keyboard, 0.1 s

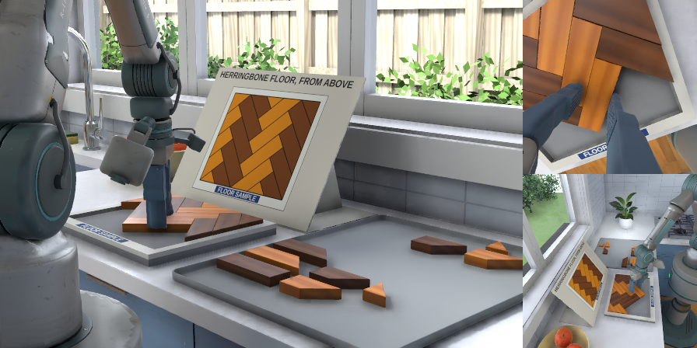R -180 343 1294, 1 100 4, -5 5 -100, 44. Base. Camera 379, 0 20 98, 100 1 0

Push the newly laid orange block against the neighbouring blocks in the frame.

-
